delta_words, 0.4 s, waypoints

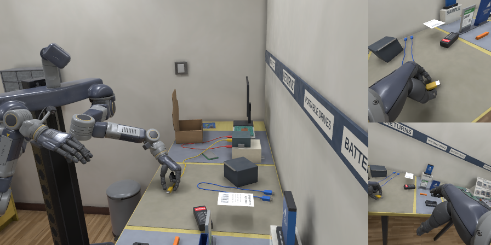R -384 396 925, 43 89 13, 80 -31 -51, 96, tips 15 -12 123, 21 106 124, 4 106 125, -13 107 122, -28 104 102. L -97 637 1121, -13 92 -38, -95 0 31, 17, tips 15 -25 125, 15 -70 125, 7 -43 74, -10 -40 66, -22 -39 59. Base. Camera 656, -2 30 95, 100 6 0

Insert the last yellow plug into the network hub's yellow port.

R right 0 tipaway 0 L left 1 down 4 near 1 tipaway 0 close 5t499495500i500506500m500500500r500500499l500500500 B500500500
